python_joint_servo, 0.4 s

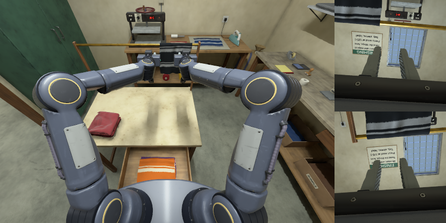R joints -15 40 6 78 53 -30 -70, 749 -90 1265, 98 0 -17, 0 100 0, 31. L joints -7 41 20 78 52 -35 -77, 750 91 1263, 98 0 -18, 0 100 0, 30. Torso joints 590. Base. Head 0 50. Camera 52 0 1600, 64 0 -77, 0 -100 0
right.servo_j([-0.268, 0.695, 0.107, 1.359, 0.930, -0.528, -1.222])
right.gripper.move(0.031)
left.servo_j([-0.115, 0.719, 0.351, 1.358, 0.907, -0.608, -1.344])
left.gripper.move(0.030)
torso.move(0.590)
base.move(0.000, 0.000, 0.000)
head.move(0.000, 0.872)

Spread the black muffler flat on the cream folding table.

right.servo_j([-0.270, 0.689, 0.109, 1.366, 0.928, -0.531, -1.220])
left.servo_j([-0.115, 0.713, 0.352, 1.365, 0.905, -0.611, -1.340])
base.move(0.098, -0.044, -0.001)
head.move(0.002, 0.871)
